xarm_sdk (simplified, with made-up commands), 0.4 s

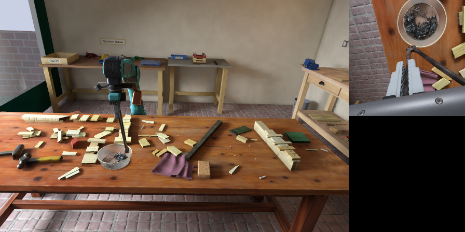R 933 28 1076, 7 0 -100, -99 -10 -7, 7. Base. Camera 1884 273 1543, -90 3 -44, 1 100 4
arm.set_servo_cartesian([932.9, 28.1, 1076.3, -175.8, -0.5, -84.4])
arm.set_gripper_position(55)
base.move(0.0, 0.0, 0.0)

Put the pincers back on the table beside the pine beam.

arm.set_servo_cartesian([932.9, 28.1, 1077.7, -175.8, -0.4, -84.4])
arm.set_gripper_position(0)
base.move(-3.6, 97.4, -0.1)
